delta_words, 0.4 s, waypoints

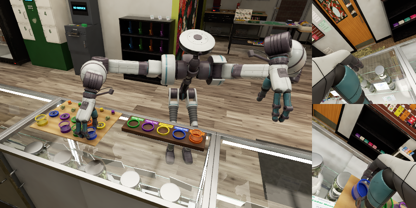R -320 628 714, 0 100 1, -33 1 -94, 48, tips 21 20 153, 30 89 155, 6 88 155. L 467 414 634, 0 100 0, -1 0 100, 119, tips 21 14 152, 30 -130 154, 6 -130 154. Base. Camera 678, 1 54 84, 100 -2 0

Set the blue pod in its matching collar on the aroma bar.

R right 36 up 24 away 1 ccw 1 close 17t501520496i499486497m501491498 L right 0 B500500500
